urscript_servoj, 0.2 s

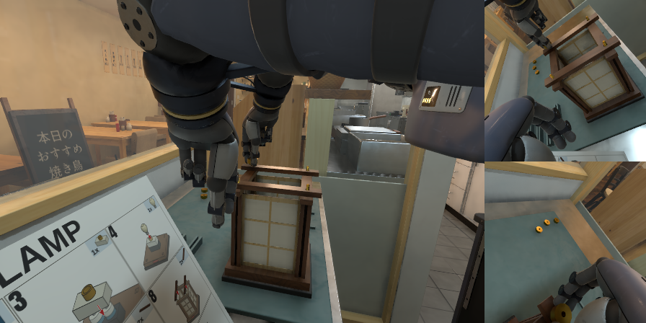R joints 102 11 -109 97 87 -106 158, 485 -70 239, -2 1 -100, 26 -96 -2, 17, tips 15 29 124, 23 61 126, 6 62 125, -10 43 56, -22 42 51. L joints 72 55 -69 90 111 -76 -59, 521 230 244, 0 0 -100, 0 100 0, 20, tips 15 -29 124, 24 -65 125, 6 -64 125, -10 -40 66, -21 -39 60. Torso joints 765. Base. Camera 482 520 380, 4 -97 -24, -100 -5 2
servoj([1.7825, 0.1859, -1.9020, 1.7016, 1.5266, -1.8505, 2.7580]) # right
rq_move(210) # right
set_thumb([0.015, 0.029, 0.124]) # right
set_index([0.023, 0.061, 0.126]) # right
set_middle([0.006, 0.062, 0.125]) # right
set_ring([-0.010, 0.043, 0.056]) # right
set_little([-0.022, 0.042, 0.051]) # right
servoj([1.2575, 0.9616, -1.2025, 1.5772, 1.9426, -1.3314, -1.0377]) # left
rq_move(201) # left
set_thumb([0.015, -0.029, 0.124]) # left
set_index([0.024, -0.065, 0.125]) # left
set_middle([0.006, -0.064, 0.125]) # left
set_ring([-0.010, -0.040, 0.066]) # left
set_little([-0.021, -0.039, 0.060]) # left
set_torso([0.765])
set_base([0.000, 0.000, 0.0000])

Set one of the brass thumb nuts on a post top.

servoj([1.7793, 0.1859, -1.9042, 1.7007, 1.5253, -1.8477, 2.7589]) # right
rq_move(247) # right
set_thumb([0.016, 0.032, 0.124]) # right
set_index([0.023, 0.059, 0.125]) # right
set_middle([0.006, 0.061, 0.125]) # right
servoj([1.2575, 0.9607, -1.2025, 1.5757, 1.9428, -1.3319, -1.0381]) # left
set_thumb([0.015, -0.029, 0.125]) # left
set_index([0.023, -0.064, 0.126]) # left
set_ring([-0.010, -0.040, 0.065]) # left
set_little([-0.021, -0.039, 0.059]) # left
set_base([0.000, 0.000, -0.0002])
